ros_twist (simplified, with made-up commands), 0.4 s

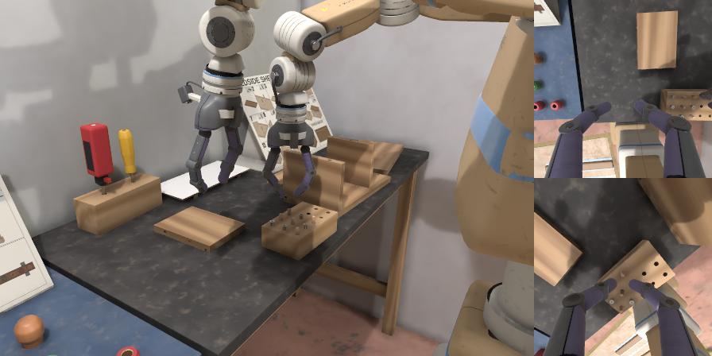R 456 -124 100, 0 0 -100, -75 -66 0, 16, tips 0 -17 146, 0 16 147. L 481 80 185, 17 0 -99, -1 -100 0, 33, tips 0 25 146, 0 -25 146. Base. Camera 54 560 430, 52 -78 -36, -83 -56 0

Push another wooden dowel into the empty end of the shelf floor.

right_twist: {linear: {x: -0.004, y: 0.001, z: -0.075}, angular: {x: 0.00, y: 0.00, z: 0.00}}
right_gripper: {position: 0.016}
right_thumb: {thumb_x: 0.000, thumb_y: 0.000, thumb_z: 0.000}
right_index: {index_x: 0.000, index_y: 0.000, index_z: 0.000}
left_twist: {linear: {x: 0.000, y: 0.000, z: 0.000}, angular: {x: 0.00, y: 0.00, z: 0.00}}
left_gripper: {position: 0.033}
left_thumb: {thumb_x: 0.000, thumb_y: 0.000, thumb_z: 0.000}
left_index: {index_x: 0.000, index_y: 0.000, index_z: 0.000}
cmd_vel: {linear: {x: 0.000, y: 0.000}, angular: {z: 0.000}}
